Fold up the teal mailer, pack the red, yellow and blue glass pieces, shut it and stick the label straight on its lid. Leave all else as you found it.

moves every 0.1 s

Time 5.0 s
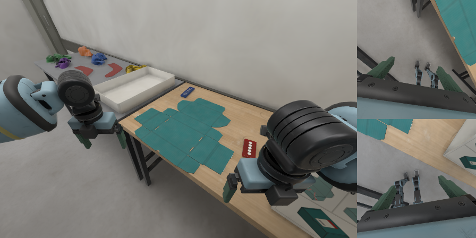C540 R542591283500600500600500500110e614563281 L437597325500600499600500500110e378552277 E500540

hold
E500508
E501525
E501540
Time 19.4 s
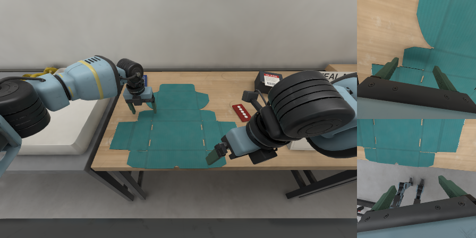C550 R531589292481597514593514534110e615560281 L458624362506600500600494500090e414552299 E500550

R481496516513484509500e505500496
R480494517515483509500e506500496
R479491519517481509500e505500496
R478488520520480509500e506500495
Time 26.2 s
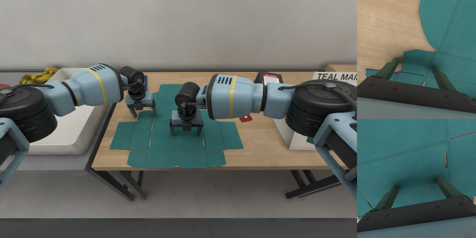C550 R507630336500600500600500500100e572554302 L458631363506600501600494501090e416556300 E500550

R500510500 L503503501499500499500
L506501501
L508500501
L508500501
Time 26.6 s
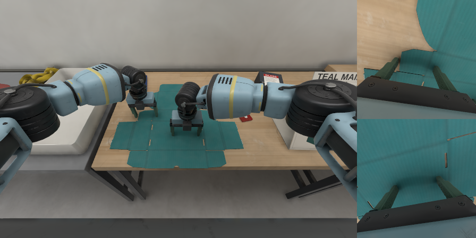C550 R507630336500600500600500500100e572554302 L460631363505600500600495501090e417557300 E500550

hold
L502499501
L502496501
L503493501
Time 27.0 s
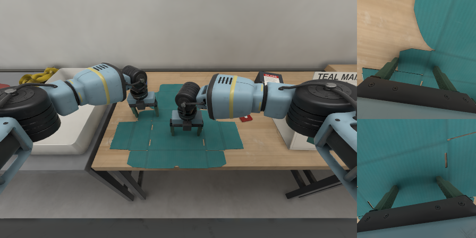C550 R507630336500600500600500500100e572554302 L460630363506600500600494501090e417556300 E500550

L504490501
L505489501
L506489501
L507489501
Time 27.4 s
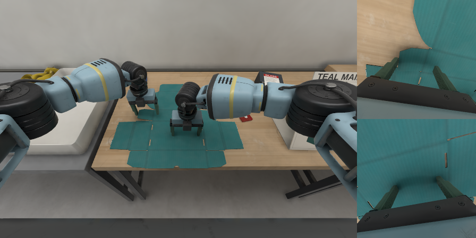C550 R507630336500600500600500500100e572554302 L461626363506600500600494501091e417554300 E500550

L509488501
L509490501
L501498501500501498500
L492508501
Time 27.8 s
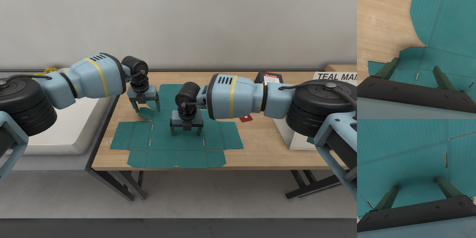C550 R507630336500600500600500500100e572554302 L462622363506600500600494500090e417552300 E500550

L489519501500500496500
L491525502500500495500
L497517502500500494500
L503503501500500493500
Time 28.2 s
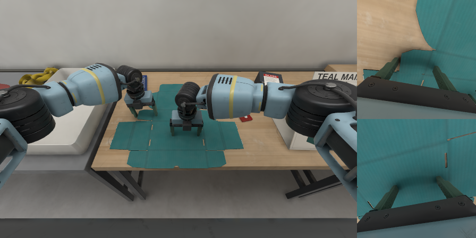C550 R507630336500600500600500500100e572554302 L459630363512599500599488500090e414557299 E500550

L505494501500500488500
L502491501499500483500
L500488501500500481500
L501487501500500482500e480504492
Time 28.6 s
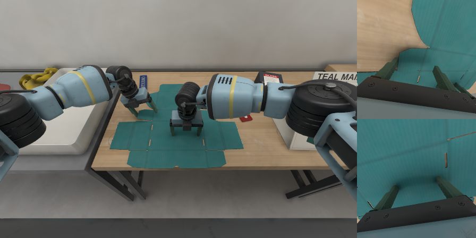C550 R507630336500600500600500500100e572554302 L460626363534594500594466500090e407559296 E500550

L504486501500500484500e486502494
L507485502500500487500
L512485501500500493500
L514487501500500498490
